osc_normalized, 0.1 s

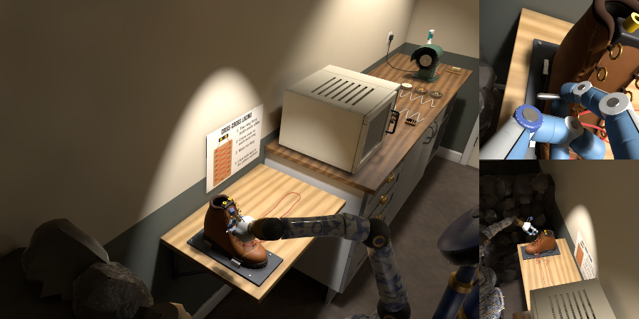R 664 109 987, 76 -28 -59, -40 -91 -7, 16, tips 0 29 101, 8 4 146, -9 5 146. Base. Camera 121 1125 2038, 38 -75 -54, -87 -48 5

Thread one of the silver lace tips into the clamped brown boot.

[0.032, 0.039, -0.006, 0.000, 0.000, 0.000, 0.99, 0.000, 0.000, 0.000, 0.000, 0.000, 0.000, 0.000, 0.000, 0.000, 0.000, 0.000, 0.000]
